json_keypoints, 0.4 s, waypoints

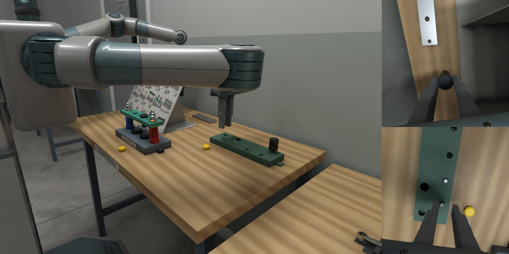R 620 -259 96, 0 0 -100, -100 -6 0, 26. L 742 228 167, 0 0 -100, -100 -6 0, 31. Base. Camera -16 -908 399, 55 76 -33, 81 -59 0
{"right": {"points": [620.3, -259.4, 216.0, 642.7, -257.5, 95.9, 596.9, -260.3, 96.1]}, "left": {"points": [742.2, 227.7, 286.7, 717.0, 226.0, 166.7, 767.8, 229.1, 166.8]}, "base": [0.0, 0.0, 0.000]}

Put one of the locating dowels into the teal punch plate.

{"right": {"points": [628.9, -309.4, 194.1, 651.8, -307.4, 74.1, 606.0, -310.2, 74.1]}, "left": {"points": [713.2, 211.8, 397.3, 703.3, 211.0, 277.3, 723.3, 212.2, 277.3]}, "base": [0.6, 0.2, 0.000]}
